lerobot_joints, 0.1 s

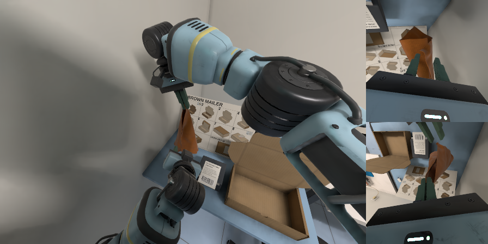R joints 130 -11 -90 39 90 -115 60, 571 -9 1126, -1 -33 -94, 21 92 -33, 2. L joints 44 -3 -52 119 -36 -94 14, 489 10 962, 89 7 -46, 16 89 44, 36. Torso joints 437. Base. Camera 183 0 1359, 78 0 -63, 0 -100 0
{"right_j1.pos": 129.6, "right_j2.pos": -11.2, "right_j3.pos": -90.4, "right_j4.pos": 39.4, "right_j5.pos": 90.2, "right_j6.pos": -115.1, "right_j7.pos": 59.8, "right_grip.pos": 2, "left_j1.pos": 44.1, "left_j2.pos": -2.9, "left_j3.pos": -51.9, "left_j4.pos": 119.4, "left_j5.pos": -36.2, "left_j6.pos": -94.3, "left_j7.pos": 13.8, "left_grip.pos": 32, "t1.pos": 436.5, "forward.pos": 0.0, "left.pos": 0.0, "turn_left.pos": 0.0}

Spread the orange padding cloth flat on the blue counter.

{"right_j1.pos": 129.7, "right_j2.pos": -11.1, "right_j3.pos": -90.3, "right_j4.pos": 39.6, "right_j5.pos": 90.3, "right_j6.pos": -115.2, "right_j7.pos": 59.9, "right_grip.pos": 0, "left_j1.pos": 40.9, "left_j2.pos": -4.5, "left_j3.pos": -51.3, "left_j4.pos": 118.2, "left_j5.pos": -41.5, "left_j6.pos": -90.0, "left_j7.pos": 24.9, "left_grip.pos": 32, "t1.pos": 436.3, "forward.pos": 0.1, "left.pos": 0.0, "turn_left.pos": 0.0}
